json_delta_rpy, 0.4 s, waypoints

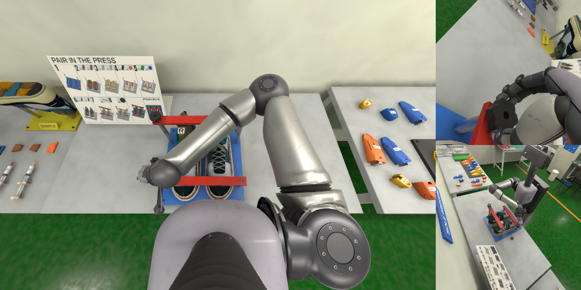R 202 218 927, 0 0 -100, 27 96 0, 27, tips 4 20 103, 21 57 105, 6 62 106, -9 36 47. Base. Head 0 66. Camera 109 1 1443, 41 0 -91, 0 -100 0

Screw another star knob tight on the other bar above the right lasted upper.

{"arm": {"position": {"x": 2.7, "y": -1.0, "z": -0.3}, "rotation": {"roll": 0.5, "pitch": -0.5, "yaw": -12.5}, "grip": 0.15, "thumb": {"thumb_x": 10.7, "thumb_y": 21.7, "thumb_z": -6.8}, "index": {"index_x": -1.5, "index_y": -10.3, "index_z": -2.7}, "middle": {"middle_x": -0.2, "middle_y": -15.0, "middle_z": -5.2}, "ring": {"ring_x": 0.0, "ring_y": 0.9, "ring_z": 0.1}}, "base": {"forward": 0.1, "left": -0.4, "turn_left": 0.0}, "head": {"pan": 0.1, "tilt": 0.0}}
